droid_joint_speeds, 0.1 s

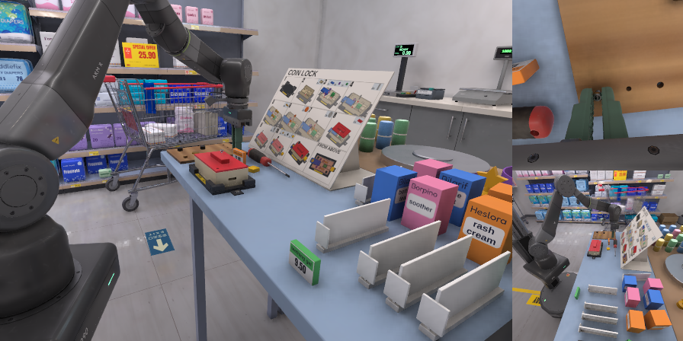R joints -57 47 63 0 69 36, 447 468 26, 0 0 -100, -35 94 0, 8. Torso joints 378. Base. Camera 370 -440 266, 14 93 -33, 99 -14 3

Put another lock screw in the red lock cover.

[0.01, -0.02, 0.00, 0.00, 0.02, -0.01, 1.00, 0.000, 0.000, 0.000, 0.00]
